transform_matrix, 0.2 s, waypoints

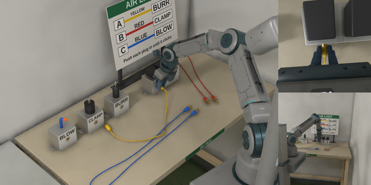R 731 -113 898, 29 4 -96, 14 -99 0, 15. Base. Camera -625 1025 2147, 65 -48 -59, -60 -80 0
matrix: 0.946 0.142 0.290 0.731 0.137 -0.990 0.038 -0.113 0.293 0.003 -0.956 0.898; gripper: 0.015
base: 0.000 0.000 0.000

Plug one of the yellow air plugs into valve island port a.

matrix: 0.942 0.141 0.305 0.742 0.136 -0.990 0.038 -0.112 0.307 0.006 -0.952 0.897; gripper: 0.000
